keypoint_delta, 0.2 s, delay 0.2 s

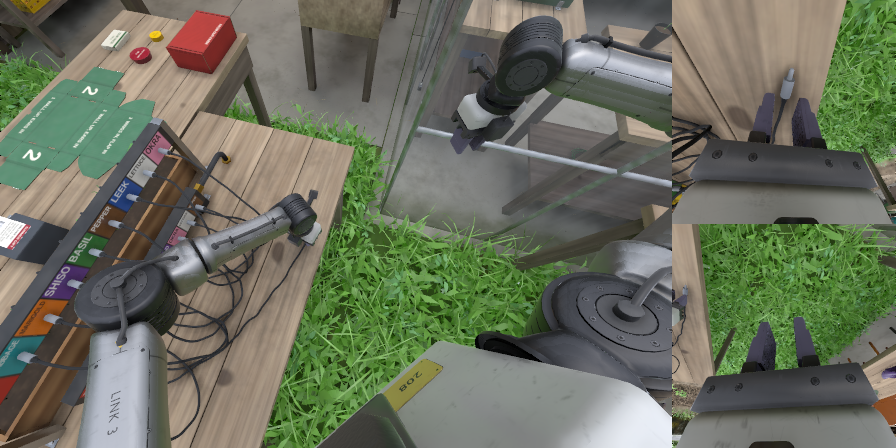R 271 405 342, 0 100 0, 97 0 26, 25. L -93 692 227, 0 100 0, 88 0 -47, 25. Base. Head -35 69. Camera 739, 0 93 36, 100 0 0

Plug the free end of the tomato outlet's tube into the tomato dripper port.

R500500500 L501533498500500501500500501 B500500500
